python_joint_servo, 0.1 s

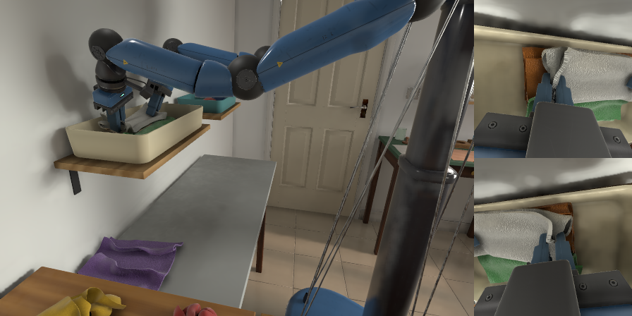R joints -16 61 40 15 -81 14, 767 40 389, 26 34 -90, 9 -94 -33, 12. L joints 8 56 51 22 -94 -7, 766 232 388, 26 -34 -90, -9 -94 33, 9. Torso joints 842. Base. Camera 280 887 577, 20 -92 -35, -97 -22 2
right.servo_j([-0.279, 1.071, 0.700, 0.262, -1.415, 0.237])
right.gripper.move(0.012)
left.servo_j([0.148, 0.973, 0.896, 0.390, -1.638, -0.121])
left.gripper.move(0.009)
torso.move(0.842)
base.move(0.000, 0.000, 0.000)

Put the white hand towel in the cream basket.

right.servo_j([-0.274, 1.070, 0.705, 0.264, -1.420, 0.234])
right.gripper.move(0.028)
left.servo_j([0.148, 0.975, 0.897, 0.381, -1.641, -0.123])
left.gripper.move(0.028)
